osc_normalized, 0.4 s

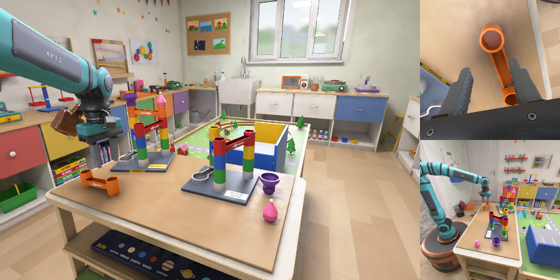R 399 379 877, 0 0 -100, -96 -26 0, 46. Camera 221 -291 1151, 63 71 -33, 75 -67 -2

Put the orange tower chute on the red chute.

[-0.033, 0.030, -0.017, -0.010, -0.005, 0.057, 0.16]
